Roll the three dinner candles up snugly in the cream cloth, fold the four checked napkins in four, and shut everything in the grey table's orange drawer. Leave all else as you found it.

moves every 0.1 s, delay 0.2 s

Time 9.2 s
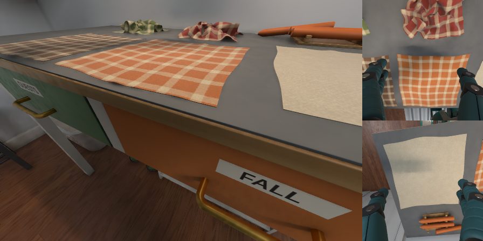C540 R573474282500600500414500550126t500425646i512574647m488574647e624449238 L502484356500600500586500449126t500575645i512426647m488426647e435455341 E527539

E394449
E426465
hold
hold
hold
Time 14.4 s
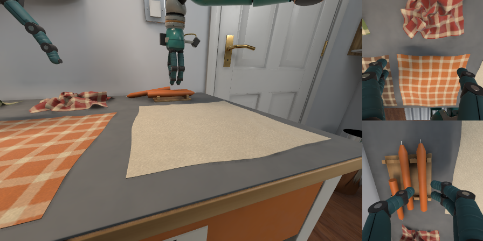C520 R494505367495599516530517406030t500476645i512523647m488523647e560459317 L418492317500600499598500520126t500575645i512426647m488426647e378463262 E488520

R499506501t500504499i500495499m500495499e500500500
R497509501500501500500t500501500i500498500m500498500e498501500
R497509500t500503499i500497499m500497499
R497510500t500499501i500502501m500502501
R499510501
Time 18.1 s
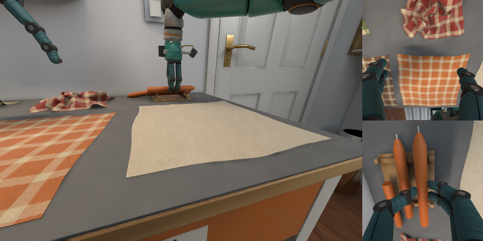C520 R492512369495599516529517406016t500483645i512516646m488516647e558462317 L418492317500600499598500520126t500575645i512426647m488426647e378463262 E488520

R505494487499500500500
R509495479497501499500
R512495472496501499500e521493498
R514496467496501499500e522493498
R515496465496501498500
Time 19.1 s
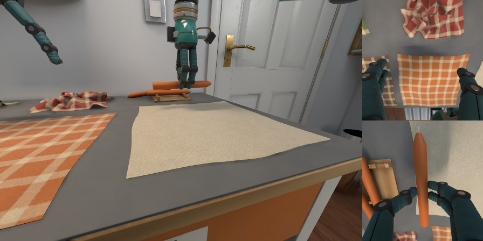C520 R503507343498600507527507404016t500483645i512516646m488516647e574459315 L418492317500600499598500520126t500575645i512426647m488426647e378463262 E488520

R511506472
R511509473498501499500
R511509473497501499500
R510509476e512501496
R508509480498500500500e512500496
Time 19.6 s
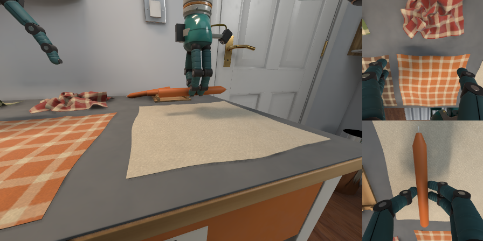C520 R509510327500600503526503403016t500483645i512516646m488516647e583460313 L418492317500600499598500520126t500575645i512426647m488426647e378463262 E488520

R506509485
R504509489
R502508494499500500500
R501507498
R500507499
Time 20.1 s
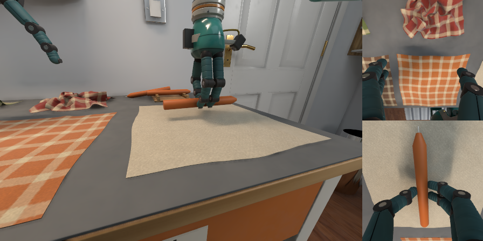C520 R513515318500600500526500403016t500483645i512516646m488516647e588461311 L418492317500600499598500520126t500575645i512426647m488426647e378463262 E488520

R500508499
R500507499
R500506499
R500505499
R500504499
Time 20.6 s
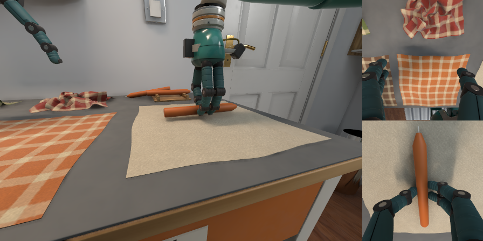C520 R513519318500600500525500403016t500483645i512516646m488516647e588463311 L418492317500600499598500520126t500575645i512426647m488426647e378463262 E488520

hold
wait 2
R500501500
R500502500
hold
hold
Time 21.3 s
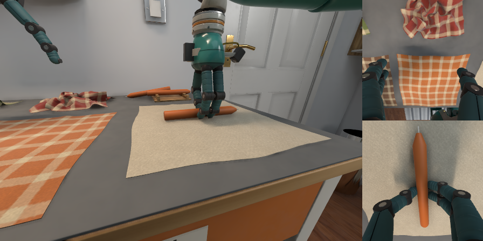C520 R513520317500600500525500403016t500483645i512516646m488516647e589464311 L418492317500600499598500520126t500575645i512426647m488426647e378463262 E488520

R500500500t500509497i500493498m500493498
Rt500503498i500498499m500498499
Rt500497500i500504500m500504500
Rt500495500i500506500m500506500
Rt500494500i500506500m500506500
R500499500t500496500i500503500m500503500
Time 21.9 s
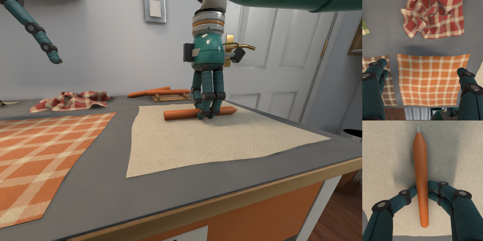C520 R513521317500600500525500403020t500481645i512518646m488518647e589464311 L418492317500600499598500520126t500575645i512426647m488426647e378463262 E488520

R500496500t500499500
R500493501
R500490501
R500487501
R500486501
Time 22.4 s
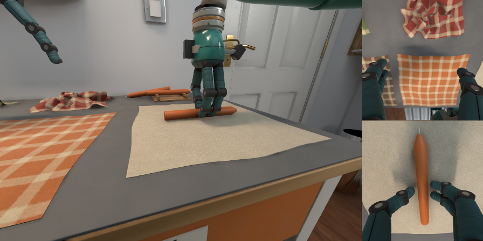C520 R513519318500600500526500403028t500477645i512522646m488522647e588464311 L418492317500600499598500520126t500575645i512426647m488426647e378463262 E488520

R499487502t500499500i500501500m500501500
R498488508501500500500
R496489515
R492489525502500500500
R489489534503499501500
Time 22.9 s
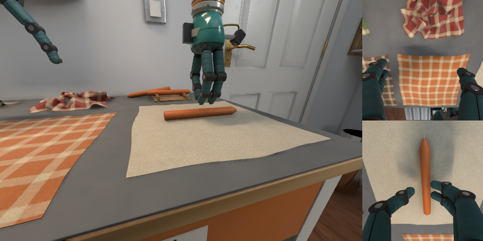C520 R512512320500600501525501403029t500476645i512523646m488523647e588461311 L418492317500600499598500520126t500575645i512426647m488426647e378463262 E488520

R488491540504499501500e483493505
R487492543505499501500
R487493542505499501500
R488496539505499502500
R490499536504500502500
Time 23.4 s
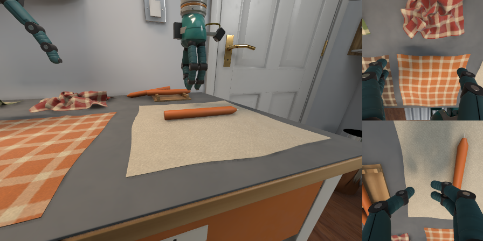C520 R507507338499600506527506404030t500476645i512523646m488523647e580458314 L418492317500600499598500520126t500575645i512426647m488426647e378463262 E488520

R491500534504500501500
R491501533505499501500
R491501533505499501500
R491501532504499501500
R491501531504499501500
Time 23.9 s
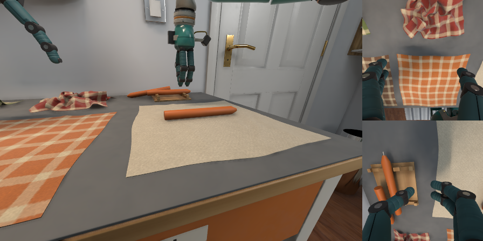C520 R501506360496599514528514405030t500476645i512523646m488523647e570459316 L418492317500600499598500520126t500575645i512426647m488426647e378463262 E488520

R492502528504500502500
R494502526504500501500
R495501521503500501500
R496501515
R497500508
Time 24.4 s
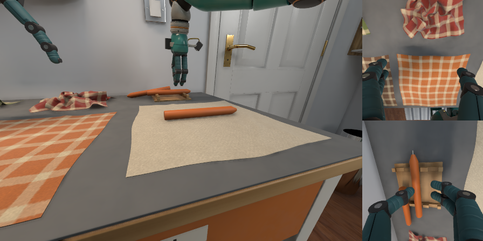C520 R497507376494598520529521406030t500476645i512523646m488523647e559460317 L418492317500600499598500520126t500575645i512426647m488426647e378463262 E488520

R499500503501499500500
Re503496499
hold
hold
R500504500
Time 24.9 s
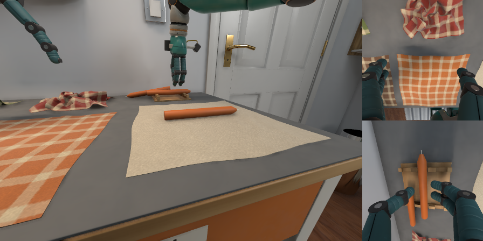C520 R496507379494597521529522407030t500476645i512523646m488523647e556459317 L418492317500600499598500520126t500575645i512426647m488426647e378463262 E488520

R499507501
R499510502
R499511503
R499512503
R499512503
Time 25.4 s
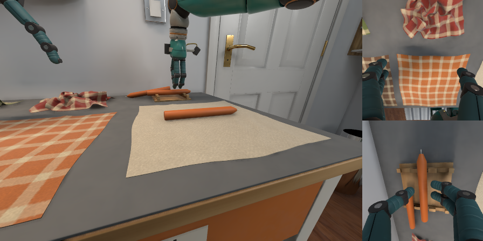C520 R496510379494598521529522407030t500476645i512523646m488523647e556460317 L418492317500600499598500520126t500575645i512426647m488426647e378463262 E488520

R499512503
R500511502
R500508501
R499504501
R499502501
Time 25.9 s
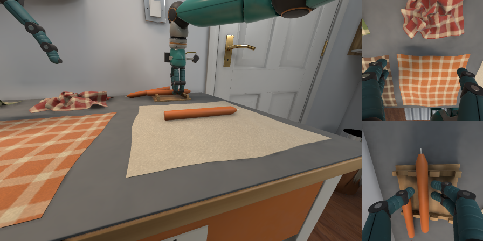C520 R495516381494598521529522407030t500476645i512523646m488523647e554463317 L418492317500600499598500520126t500575645i512426647m488426647e378463262 E488520

hold
R500500500
Rt500504500i500496500m500496500
Ri500495500m500495500
Rt500504500m500495500
Rt500504500i500495500m500495500
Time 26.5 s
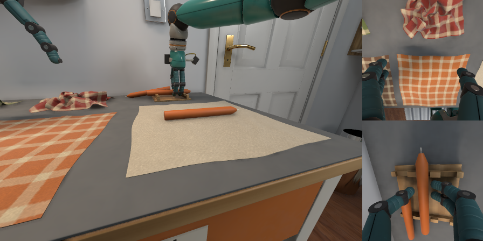C520 R495517381494597521529522407028t500477645i512522646m488522647e554464317 L418492317500600499598500520126t500575645i512426647m488426647e378463262 E488520

Rt500504500i500495500m500495500
Rt500504500i500495500m500495500
Rt500502499i500499499m500498499
Rt500506497i500497498m500496498
Rt500510496i500494497m500493497
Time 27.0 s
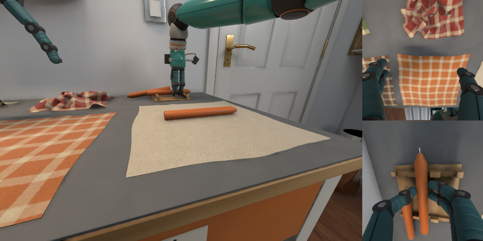C520 R495517381493597521529522407018t500481646i512516647m488516647e554464317 L418492317500600499598500520126t500575645i512426647m488426647e378463262 E488520

Rt500511496i500492497m500492497
hold
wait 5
R500496500
R500492499
R500488499
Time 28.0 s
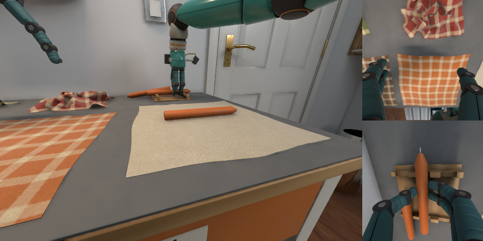C520 R495517381493597521529522407016t500483645i512516646m488516646e554464317 L418492317500600499598500520126t500575645i512426647m488426647e378463262 E488520

R500487499
R501488499
R501490498
R503492493499501500500
R505493488498501500500
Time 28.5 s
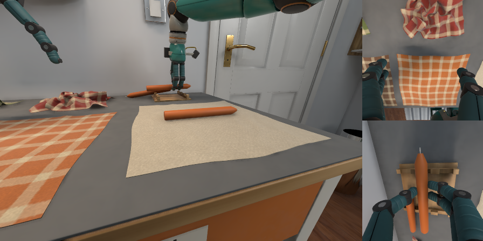C520 R495511381494597521529522407016t500483645i512516646m488516646e554461317 L418492317500600499598500520126t500575645i512426647m488426647e378463262 E488520

R509495480497501499500
R512495473495501498500
R514495469494501498500e524494498
R514496467494500498500
R514497467494500498500
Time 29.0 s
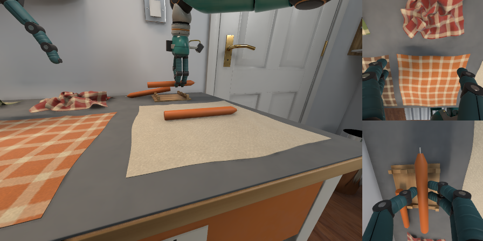C520 R499508372495598517528518406016t500483645i512516646m488516646e562460317 L418492317500600499598500520126t500575645i512426647m488426647e378463262 E488520

R513499469495501499500
R512500472496501499500
R512503472496501499500
R512505472496501499500
R512506472496501499500
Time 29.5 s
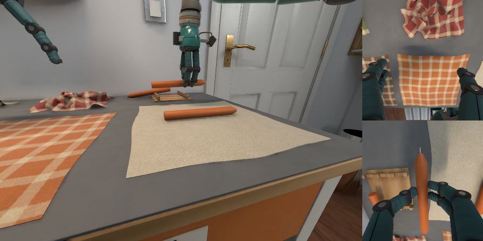C520 R506507355498600508527509404016t500483645i512516646m488516646e574459315 L418492317500600499598500520126t500575645i512426647m488426647e378463262 E488520

R512507472
R511508473497500499500
R510509475e515499495
R509509479497501500500
R507508485
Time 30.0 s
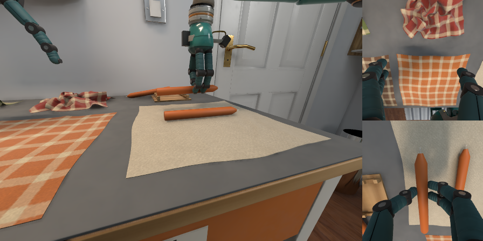C520 R513510339500600503526503403016t500483645i512516646m488516646e584461313 L418492317500600499598500520126t500575645i512426647m488426647e378463262 E488520

R504508490
R502508495
R501507497
R500506499
R500506499
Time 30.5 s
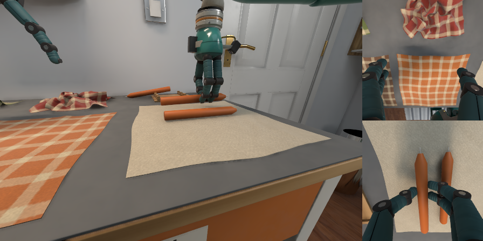C520 R516515331500600500525500403016t500483645i512516646m488516646e589462311 L418492317500600499598500520126t500575645i512426647m488426647e378463262 E488520

R500507499
R500506499
R500505499
R500505500
R500504500
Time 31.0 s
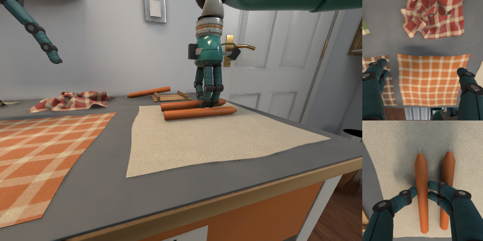C520 R516518331500600500525500403016t500483645i512516646m488516646e589464311 L418492317500600499598500520126t500575645i512426647m488426647e378463262 E488520

R500503500
hold
hold
hold
Rt500505498i500496499m500496498
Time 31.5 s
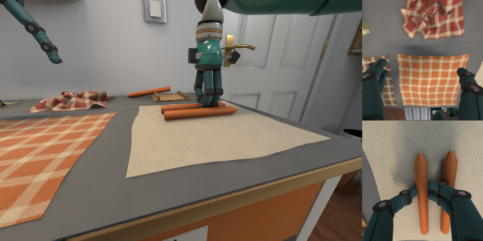C520 R516520331500600500525500403016t500483645i512516646m488516646e589465311 L418492317500600499598500520126t500575645i512426647m488426647e378463262 E488520

Rt500501500i500499500m500499500
Rt500498500i500502500m500502500
Rt500497500i500503500m500503500
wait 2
Rt500499500i500501500m500502500
Ri500501500m500502500
